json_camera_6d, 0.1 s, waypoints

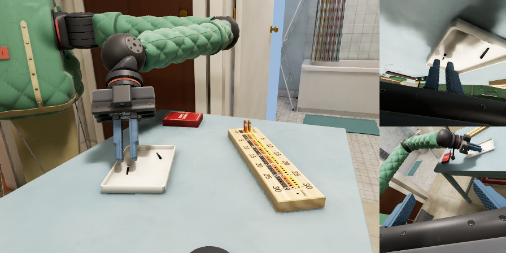R -521 -170 448, 86 21 46, 23 65 -72, 110. L -110 48 474, 12 92 -37, 99 -8 11, 13. Camera 1038, -3 -94 -35
{"right": {"position": [-0.521, -0.170, 0.448], "rotation": [0.452, -0.732, -0.510, 0.234, 0.649, -0.724], "gripper": 0.110}, "left": {"position": [-0.110, 0.048, 0.474], "rotation": [-0.076, 0.384, 0.920, 0.990, -0.078, 0.114], "gripper": 0.013}}

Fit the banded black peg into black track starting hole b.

{"right": {"position": [-0.520, -0.170, 0.448], "rotation": [0.451, -0.733, -0.510, 0.235, 0.648, -0.725], "gripper": 0.110}, "left": {"position": [-0.110, 0.057, 0.478], "rotation": [-0.076, 0.383, 0.920, 0.990, -0.078, 0.114], "gripper": 0.013}}
